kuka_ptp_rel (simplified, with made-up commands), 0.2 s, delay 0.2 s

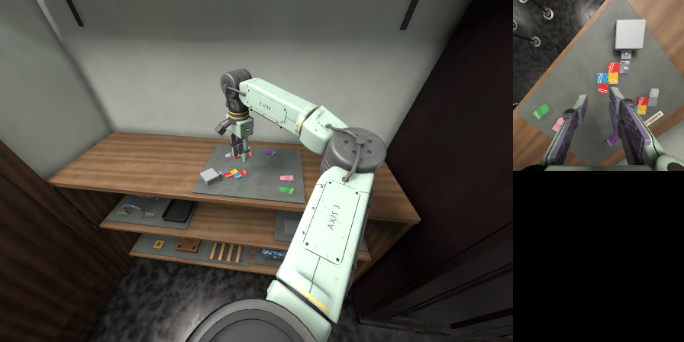R joints 41 105 -83 83 -76 98 -81, 791 15 121, 1 0 -100, 83 56 0, 35. Torso joints 569. Camera 239 -5 526, 75 -5 -67, -6 -100 0

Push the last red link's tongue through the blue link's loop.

PTP_REL {A1 0.05, A2 0.05, A3 0.08, A4 0.04, A5 0.03, A6 0.06, A7 0.01}
